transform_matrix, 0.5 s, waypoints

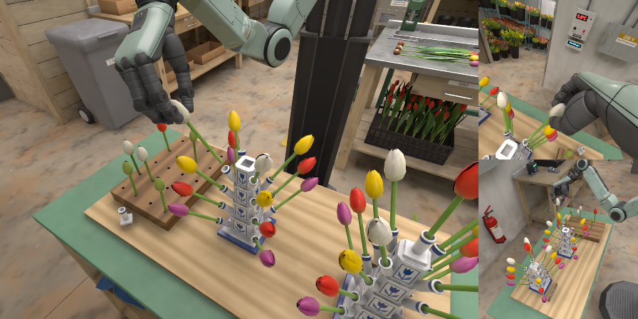R 715 -147 1205, 5 34 -94, 100 -7 3, 21, tips 19 35 148, 31 75 150, 8 76 149, -13 50 72. Camera 1029 113 1431, -68 -32 -66, -41 91 -2
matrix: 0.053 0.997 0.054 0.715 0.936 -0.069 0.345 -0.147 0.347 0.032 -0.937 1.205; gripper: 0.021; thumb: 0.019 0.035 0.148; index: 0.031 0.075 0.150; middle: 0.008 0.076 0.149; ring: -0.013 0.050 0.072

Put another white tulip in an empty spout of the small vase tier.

matrix: 0.047 0.996 0.072 0.712 0.935 -0.069 0.348 -0.143 0.352 0.051 -0.935 1.193; gripper: 0.006; thumb: 0.020 0.039 0.147; index: 0.030 0.073 0.149; middle: 0.008 0.074 0.149
